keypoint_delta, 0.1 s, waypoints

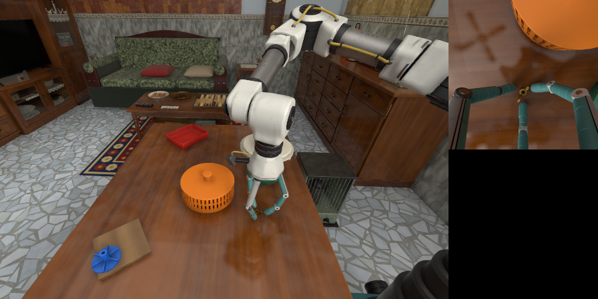R 98 458 376, 0 100 0, 60 0 80, 31, tips 0 -22 199, 19 11 199, -19 11 199. Base. Camera 470, 0 56 83, 100 0 0

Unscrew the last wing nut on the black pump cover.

R501454501496500494502500504t500497500i502502500m498502500 B500499500
